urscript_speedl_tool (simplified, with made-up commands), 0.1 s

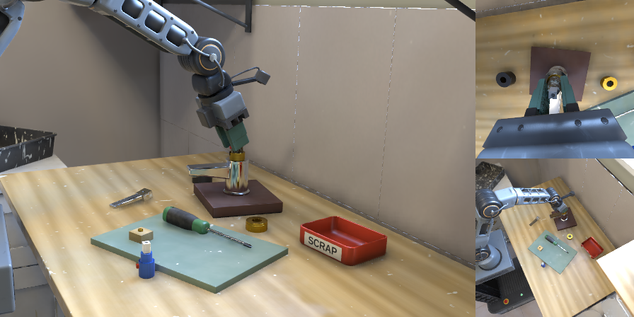R 0 260 1164, 36 90 24, 54 0 -84, 22. Camera 1244, 1 25 97, 100 -2 0

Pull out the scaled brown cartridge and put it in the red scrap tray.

speedl(in_tool([0.004, -0.004, -0.009, -0.26, 0.00, 0.55]), a=5)
rq_move(220)
